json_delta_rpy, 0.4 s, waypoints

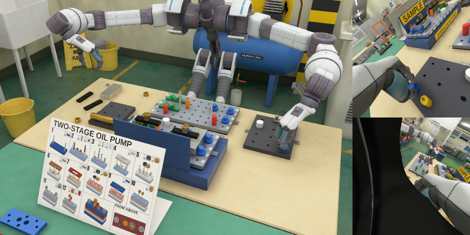R 671 -461 155, -15 0 -99, 4 100 0, 74, tips 22 11 154, 34 105 155, 9 105 155. L 869 544 54, 0 -1 -100, -86 50 0, 12, tips 22 -41 153, 34 -74 154, 9 -74 154. Base. Camera 2013 506 877, -78 -29 -55, -35 94 -1

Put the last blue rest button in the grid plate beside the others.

{"right": {"position": {"x": 0.1, "y": -0.3, "z": 0.0}, "thumb": {"thumb_x": 0.0, "thumb_y": -0.5, "thumb_z": 0.0}, "index": {"index_x": 0.0, "index_y": 0.5, "index_z": 0.0}, "middle": {"middle_x": 0.0, "middle_y": 0.2, "middle_z": 0.0}}, "left": {"position": {"x": 1.0, "y": -0.1, "z": 6.1}, "grip": 0.00, "thumb": {"thumb_x": 0.8, "thumb_y": -10.6, "thumb_z": -3.2}, "index": {"index_x": -1.0, "index_y": 4.7, "index_z": -1.4}, "middle": {"middle_x": -0.1, "middle_y": 5.3, "middle_z": -2.4}}, "base": {"forward": 0.1, "left": 0.1, "turn_left": 0.0}}
